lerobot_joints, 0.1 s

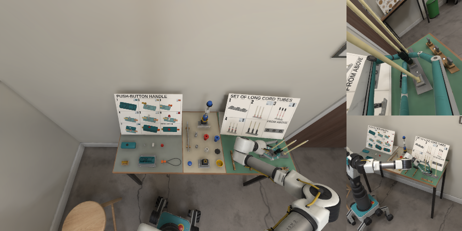R joints 98 45 -128 101 35 -100 -64, 671 -484 66, 32 -84 -43, -51 23 -83, 22, tips 0 -15 198, 19 10 200, -13 8 198. Torso joints 261. Base. Camera 146 14 1012, 51 17 -85, 32 -95 -1
{"j1.pos": 97.8, "j2.pos": 45.4, "j3.pos": -128.3, "j4.pos": 100.9, "j5.pos": 35.4, "j6.pos": -100.1, "j7.pos": -63.5, "grip.pos": 12, "thumb_x.pos": 0.0, "thumb_y.pos": -15.5, "thumb_z.pos": 198.3, "index_x.pos": 18.6, "index_y.pos": 10.2, "index_z.pos": 199.7, "middle_x.pos": -12.7, "middle_y.pos": 8.2, "middle_z.pos": 198.3, "t1.pos": 261.3, "forward.pos": 0.0, "left.pos": 0.0, "turn_left.pos": 0.0}

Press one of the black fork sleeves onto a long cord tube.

{"j1.pos": 97.6, "j2.pos": 45.4, "j3.pos": -128.3, "j4.pos": 100.9, "j5.pos": 35.3, "j6.pos": -100.0, "j7.pos": -63.5, "grip.pos": 4, "thumb_x.pos": 1.0, "thumb_y.pos": -11.0, "thumb_z.pos": 197.0, "index_x.pos": 0.5, "index_y.pos": -0.8, "index_z.pos": 192.7, "middle_x.pos": -7.7, "middle_y.pos": 9.2, "middle_z.pos": 197.3, "t1.pos": 261.2, "forward.pos": 0.1, "left.pos": 0.0, "turn_left.pos": 0.0}
